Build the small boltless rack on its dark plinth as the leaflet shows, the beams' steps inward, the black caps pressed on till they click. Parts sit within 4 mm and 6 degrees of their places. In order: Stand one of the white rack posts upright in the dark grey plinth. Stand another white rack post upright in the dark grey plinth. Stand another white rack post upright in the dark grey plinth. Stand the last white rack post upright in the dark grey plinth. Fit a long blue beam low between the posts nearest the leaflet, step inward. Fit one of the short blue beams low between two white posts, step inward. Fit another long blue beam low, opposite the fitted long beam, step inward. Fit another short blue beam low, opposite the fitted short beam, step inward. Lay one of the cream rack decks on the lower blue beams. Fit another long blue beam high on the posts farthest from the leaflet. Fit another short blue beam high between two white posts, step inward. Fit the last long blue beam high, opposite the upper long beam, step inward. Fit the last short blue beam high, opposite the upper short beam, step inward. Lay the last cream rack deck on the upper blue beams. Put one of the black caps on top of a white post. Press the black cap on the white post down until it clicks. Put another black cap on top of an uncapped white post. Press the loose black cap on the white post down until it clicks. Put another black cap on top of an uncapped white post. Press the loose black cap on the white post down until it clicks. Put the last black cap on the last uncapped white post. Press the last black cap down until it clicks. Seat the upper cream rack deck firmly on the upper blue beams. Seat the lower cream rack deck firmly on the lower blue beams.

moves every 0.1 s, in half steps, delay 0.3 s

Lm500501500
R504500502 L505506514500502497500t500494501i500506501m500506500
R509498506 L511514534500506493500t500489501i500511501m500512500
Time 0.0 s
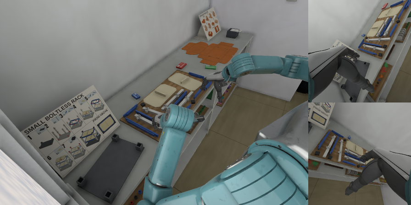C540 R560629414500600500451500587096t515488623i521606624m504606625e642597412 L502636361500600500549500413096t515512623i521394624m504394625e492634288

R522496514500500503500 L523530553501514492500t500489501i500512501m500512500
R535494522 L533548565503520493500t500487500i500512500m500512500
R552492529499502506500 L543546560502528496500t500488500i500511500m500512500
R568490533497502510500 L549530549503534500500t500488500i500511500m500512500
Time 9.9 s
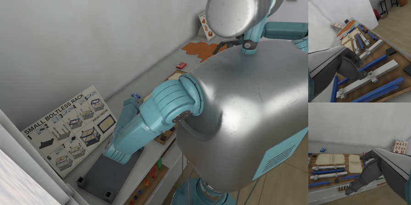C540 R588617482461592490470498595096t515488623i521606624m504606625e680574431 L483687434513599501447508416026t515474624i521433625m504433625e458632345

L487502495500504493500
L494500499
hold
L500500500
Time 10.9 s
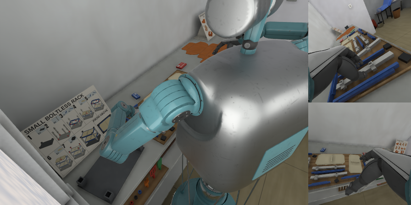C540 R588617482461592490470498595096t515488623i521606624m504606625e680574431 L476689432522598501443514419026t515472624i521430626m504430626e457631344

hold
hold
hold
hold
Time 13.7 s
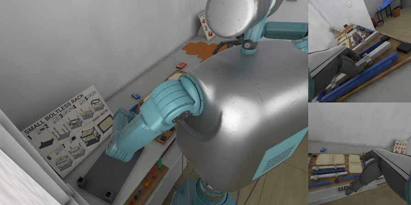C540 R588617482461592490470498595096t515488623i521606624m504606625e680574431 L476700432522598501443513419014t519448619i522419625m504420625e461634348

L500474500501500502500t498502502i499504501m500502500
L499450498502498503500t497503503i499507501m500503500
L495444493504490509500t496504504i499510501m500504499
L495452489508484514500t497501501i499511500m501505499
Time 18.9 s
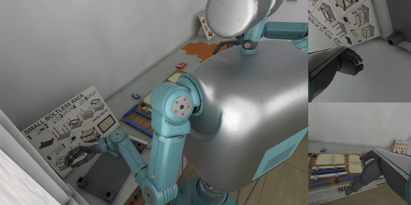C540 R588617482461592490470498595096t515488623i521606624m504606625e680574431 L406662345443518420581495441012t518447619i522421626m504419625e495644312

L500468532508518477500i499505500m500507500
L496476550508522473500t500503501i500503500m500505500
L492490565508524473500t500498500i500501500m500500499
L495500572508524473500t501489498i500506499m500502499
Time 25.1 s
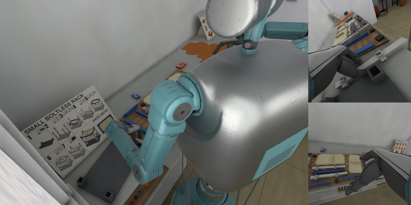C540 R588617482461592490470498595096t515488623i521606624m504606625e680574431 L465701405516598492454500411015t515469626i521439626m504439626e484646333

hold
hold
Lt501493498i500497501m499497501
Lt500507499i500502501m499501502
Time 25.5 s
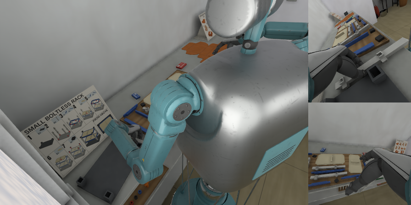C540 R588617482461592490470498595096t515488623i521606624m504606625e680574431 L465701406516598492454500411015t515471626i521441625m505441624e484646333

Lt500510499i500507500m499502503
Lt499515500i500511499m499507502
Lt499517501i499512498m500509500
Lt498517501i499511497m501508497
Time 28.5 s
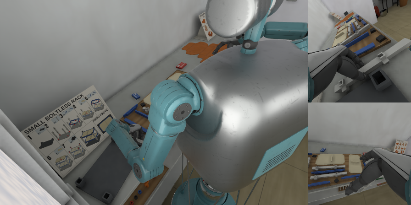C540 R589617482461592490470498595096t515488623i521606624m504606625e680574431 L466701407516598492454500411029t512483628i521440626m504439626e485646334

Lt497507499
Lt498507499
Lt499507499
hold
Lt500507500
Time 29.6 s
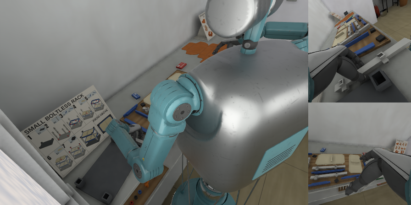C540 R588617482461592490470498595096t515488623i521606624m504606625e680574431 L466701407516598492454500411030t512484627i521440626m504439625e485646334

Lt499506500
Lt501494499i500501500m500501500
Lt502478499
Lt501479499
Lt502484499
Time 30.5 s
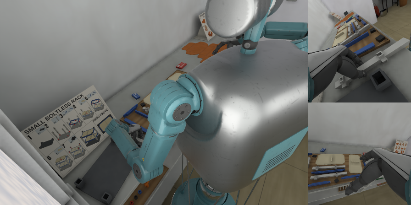C540 R588617482461592490470498595096t515488623i521606624m504606625e680574431 L466701407516598492454500411017t514470626i521439626m504439626e485646333

Li499508497m501507496
Li499508496m500508496
hold
hold
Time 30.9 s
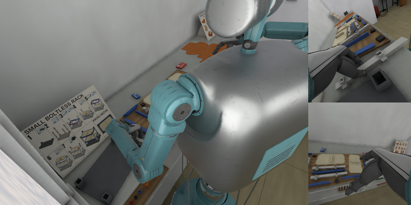C540 R588617482461592490470498595096t515488623i521606624m504606625e680574431 L466701407516598492454500411016t515471626i521440625m505440625e485646333

L499476498501498502500
L498452497501496504500
L495444493498492511500
L491450487496488515500
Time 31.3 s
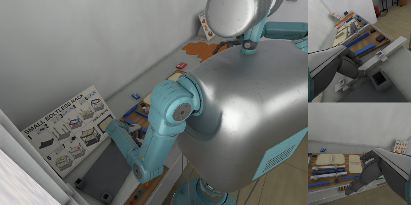C540 R588617482461592490470498595096t515488623i521606624m504606625e680574431 L466699407515598492455500411015t516473626i521442624m504443624e485646333

L486456483495484521500
L482462478494480526500
L479464473494478529500e521502471
L476462470494476529500
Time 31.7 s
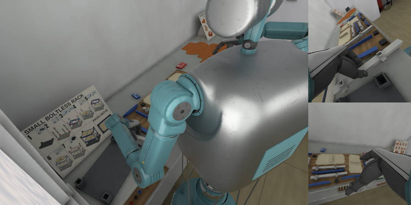C540 R588617482461592490470498595096t515488623i521606624m504606625e680574431 L464689404505599491462493408015t516473626i521442624m504443623e485646327

L472462468494476529500
L467460464494476529500
L465460461492478527500
L464458459492478527500
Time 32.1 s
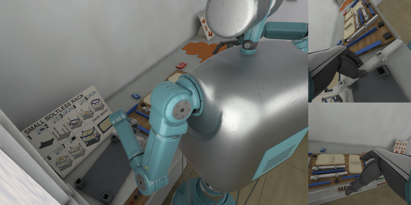C540 R588617482461592490470498595096t515488623i521606624m504606625e680574431 L458681398486598486481483403015t517473626i521442624m504444623e489646321

L461458459492476527500
L460458457491476529500
L456458455491476529500e502496489
L455458454491476529500
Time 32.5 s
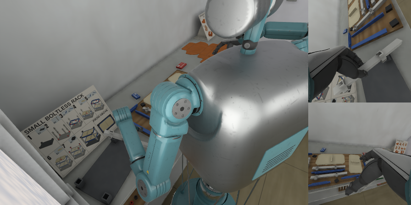C540 R588617482461592490470498595096t515488623i521606624m504606625e680574431 L450672389470593477502476403015t517473627i521442624m504444623e490644316

L453460455491476526500
L453460455490476527500
L452462456490476527500
L453462457491476529500
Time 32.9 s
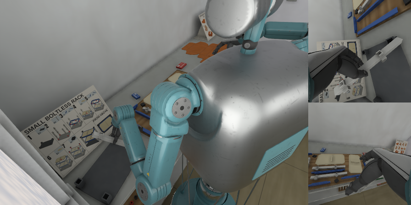C540 R588617482461592490470498595096t515488623i521606624m504606625e680574431 L440663379457583465524473407015t517473627i521442624m504444623e490643314

L451464459491476529500
L451466459490476527500
L452470460488476525500
L452472463488476528500
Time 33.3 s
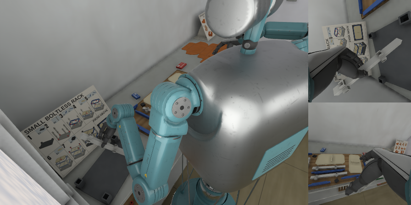C540 R588617482461592490470498595096t515488623i521606624m504606625e680574431 L429655369449571452545474415015t517473627i521442624m504444623e487642312

L453476465488476528500
L454478466487476526500
L456482470487476526500
L456488472487476526500
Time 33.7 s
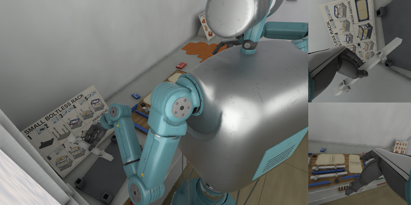C540 R588617482461592490470498595096t515488623i521606624m504606625e680574431 L419648361447556437564478426015t517473627i521442624m504444623e484641312

L458494476487476526500
L462498478487478526500
L466502480487478526500
L467508481486480525500
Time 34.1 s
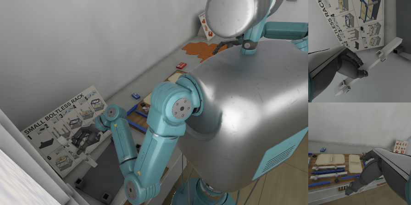C540 R588617482461592490470498595096t515488623i521606624m504606625e680574431 L410645354450540423579486441015t517473627i521442624m504444623e480641314

L468518483485482520500
L470526482487486516500
L481530487491492509500
L490528493
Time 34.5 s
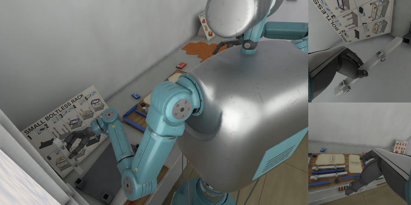C540 R588617482461592490470498595096t515488623i521606624m504606625e680574431 L403646349457523413589495455015t517473627i521442624m504444623e478641318

L496520498498500501500
L499512498
L500506500
hold
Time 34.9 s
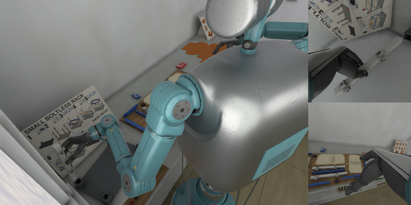C540 R588617482461592490470498595096t515488623i521606624m504606625e680574431 L400651347459517410591497458015t517473627i521442624m504444623e478641319

hold
L500500500
hold
hold
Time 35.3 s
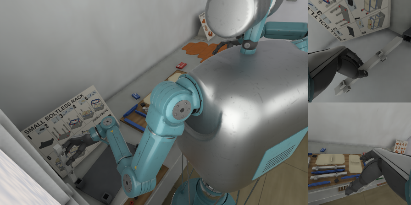C540 R588617482461592490470498595096t515488623i521606624m504606625e680574431 L400652347459517410591497458015t517473627i521442624m504444623e478641319

hold
L500500500499496496500
L498502501500492490500
L498502501500490490500
L498502501500490490500
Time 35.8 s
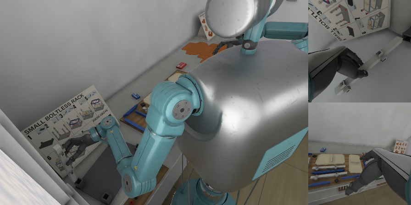C540 R588617482461592490470498595096t515488623i521606624m504606625e680574431 L400652347460517410591496459015t517473627i521442624m504444623e478641319

L497500500500492490500
L497500500499492491500
L497502500498494494500
hold
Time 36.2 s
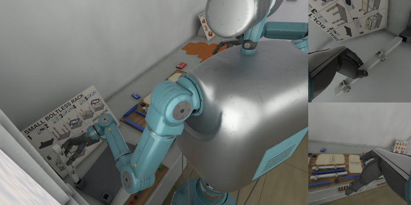C540 R588617482461592490470498595096t515488623i521606624m504606625e680574431 L400653347467520408593490465015t517473627i521442624m504444623e476642324

hold
hold
hold
hold
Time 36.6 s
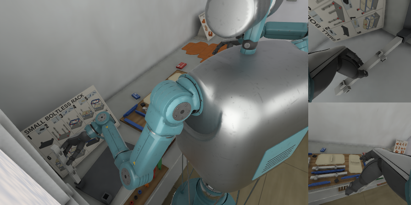C540 R588617482461592490470498595096t515488623i521606624m504606625e680574431 L399653347471520406594486468015t517473627i521442624m504444623e476642325

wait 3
L500500500500498497500
L500502500
L498504501500498500500
L498508501
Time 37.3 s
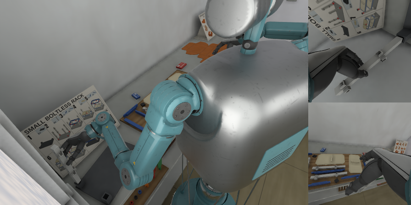C540 R588617482461592490470498595096t515488623i521606624m504606625e680574431 L400653347471521406594486468015t517473627i521442624m504444623e476642326

L500510500
L500510500
hold
L500502500
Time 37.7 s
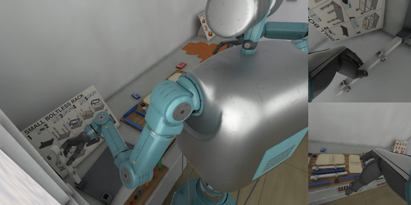C540 R588617482461592490470498595096t515488623i521606624m504606625e680574431 L399654347472521406594486469015t517473627i521442624m504444623e476642326

hold
hold
hold
L501510502
L501522502
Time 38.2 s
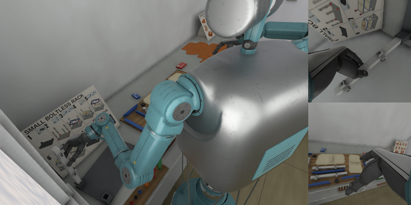C540 R588617482461592490470498595096t515488623i521606624m504606625e680574431 L399655347472521406594486469015t517473627i521442624m504444623e476642326

L500530500
L500530500
L500526500
L500518500
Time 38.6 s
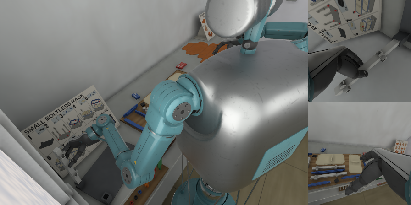C540 R588617482461592490470498595096t515488623i521606624m504606625e680574431 L399659347472521406594486469015t517473627i521442624m504444623e477643327

hold
hold
hold
Lt497516498i499489499m500488499
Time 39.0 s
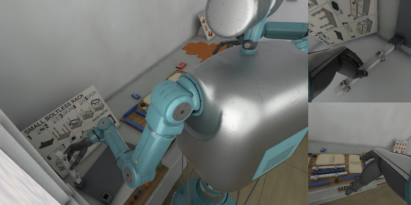C540 R588617482461592490470498595096t515488623i521606624m504606625e680574431 L399663347472521406594486469015t516473627i521442624m504444623e477643327

Lt496519497i498489499m501489498
Lt497517497i497489499m502489498
Lt499507498i500488500m500488500
L500500500t501494500i502494501m499493502
Lt502489501i502498502m499497503
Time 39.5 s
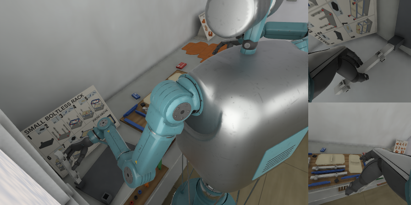C540 R588617482461592490470498595096t515488623i521606624m504606625e680574431 L399663347472521406594486469040t513488624i519432623m505434621e477643327

Lt502489501m499501503
Lt501492501i501503502
Lt500496500
Lt500498500
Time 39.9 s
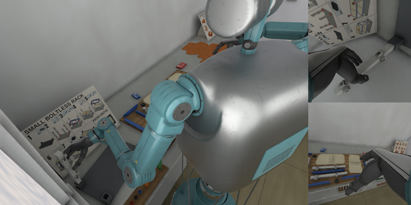C540 R588617482461592490470498595096t515488623i521606624m504606625e680574431 L399663347472521406594486469039t515481624i521427624m504427624e477643327

Lm500501500
Lt500499500
hold
hold
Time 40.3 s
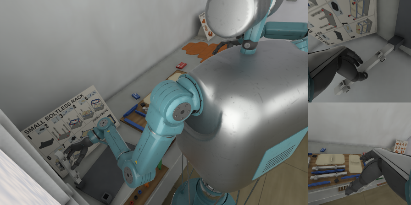C540 R588617482461592490470498595096t515488623i521606624m504606625e680574431 L399663347472521406594486469033t515477625i521429626m504428625e477643327

hold
hold
hold
hold
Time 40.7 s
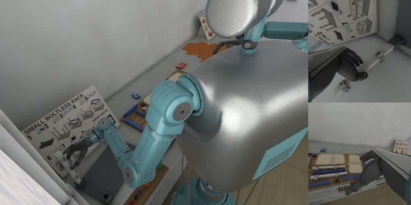C540 R588617482461592490470498595096t515488623i521606624m504606625e680574431 L399663347472521406594486469032t515476625i521429626m504429625e477643327

hold
hold
hold
hold
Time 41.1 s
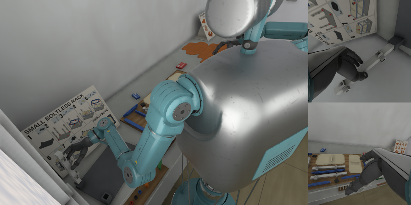C540 R588617482461592490470498595096t515488623i521606624m504606625e680574431 L399663347472521406594486469032t515476625i521429626m504429625e477643327

hold
L509496523502500499500
L518492546504500499500
L529496558515500497500
L540504560524500493500e515510528
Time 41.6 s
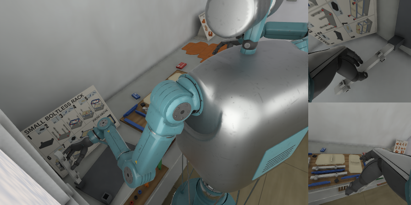C540 R588617482461592490470498595096t515488623i521606624m504606625e680574431 L400663347472521406594486469032t515476625i521429626m504429625e478643329

L555510567530502491500
L563514575532502490500
L567516580532500490500
L565514581529500489500
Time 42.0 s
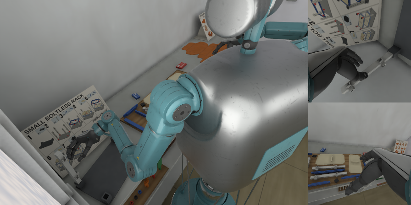C540 R588617482462592490470498595096t515488623i521606624m504606625e680574431 L407663360473533410594487467032t515476625i521429626m504429625e481645336

L560514575527500490500
L553512565529500492500
L541508547526500492500
L526504530520500493500
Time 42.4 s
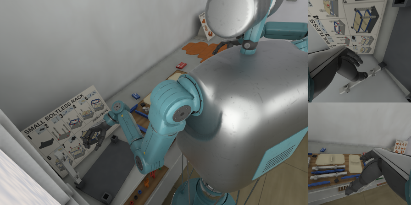C540 R588617482462592490470498595096t515488623i521606624m504606625e680574431 L420667377476554420592487463032t515476625i521429626m504429625e489648345

L512504514512500496500
hold
hold
hold
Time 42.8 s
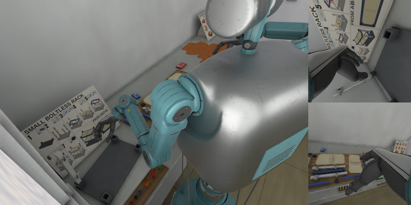C540 R588617482461592490470498595096t515488623i521606624m504606625e680574431 L428669386479568430592489462032t515476625i521429626m504429625e493648349

B502497495
B509486483
B517472467
B522462455
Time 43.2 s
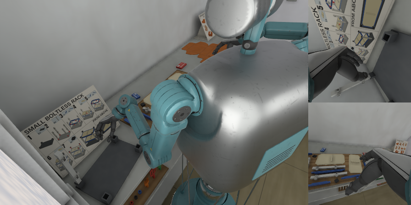C540 R589617482461592490470498595096t515488623i521606624m504606625e681574431 L428670387479569431592489461032t515476625i521429626m504429625e494648349

B524459451
B521464457
B514476471
B505491488
